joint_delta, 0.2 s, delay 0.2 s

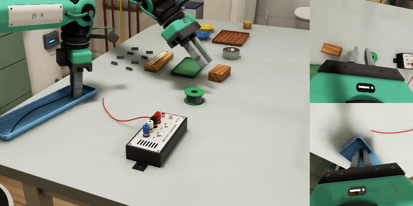R joints 89 5 -98 75 94 -86 -154, 605 64 18, -7 -6 -100, 69 -73 -1, 13. L joints 91 24 -101 58 -106 41 -147, 909 184 90, 68 -14 -72, -20 -98 0, 22. Torso joints 551. Camera 1031 -695 421, -25 85 -46, 96 28 0

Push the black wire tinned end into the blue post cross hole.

R501501500501501499500487 L500500500501500500500500
